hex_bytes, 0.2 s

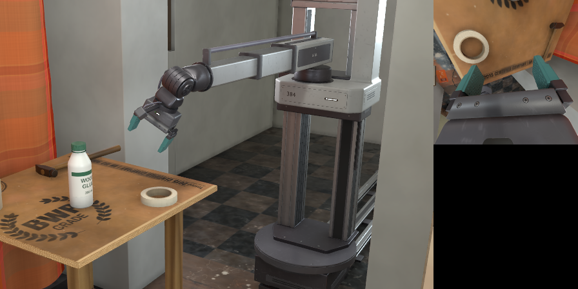R -181 437 1503, -46 87 17, -82 -49 30, 94. Camera 624, 1 29 96, 100 -2 0

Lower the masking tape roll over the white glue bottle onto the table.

7FD7818EB800800800000
